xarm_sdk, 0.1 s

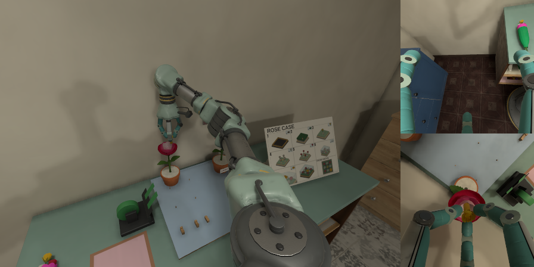R 490 -574 277, -1 3 -100, 41 91 2, 20, tips 0 -17 147, 17 10 146, -16 9 147. L 335 434 402, 73 -24 -64, -14 -97 19, 142, tips 0 82 147, 71 -41 147, -71 -41 147. Base. Head -61 31. Camera 69 -79 668, 42 -75 -51, -87 -49 0
right.set_servo_cartesian([489.9, -573.5, 276.6, 178.7, -0.9, 155.9])
right.set_gripper_position(120)
right.move_thumb(0.0, -16.8, 146.6)
right.move_index(16.6, 9.6, 146.5)
right.move_middle(-15.8, 8.9, 146.8)
left.set_servo_cartesian([335.0, 433.9, 402.0, 163.2, -48.2, 4.2])
left.set_gripper_position(850)
left.move_thumb(0.0, 82.0, 146.6)
left.move_index(71.1, -41.0, 146.5)
left.move_middle(-71.1, -41.0, 146.5)
base.move(0.0, 0.0, 0.0)
head.move(-60.6, 30.6)

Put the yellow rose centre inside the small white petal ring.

right.set_servo_cartesian([514.5, -568.8, 263.2, 179.1, -0.6, 155.9])
right.set_gripper_position(33)
right.move_thumb(0.0, -15.2, 146.0)
right.move_index(14.2, 8.6, 145.7)
right.move_middle(-13.1, 7.3, 145.8)
left.set_servo_cartesian([335.0, 434.2, 401.8, 163.2, -48.2, 4.2])
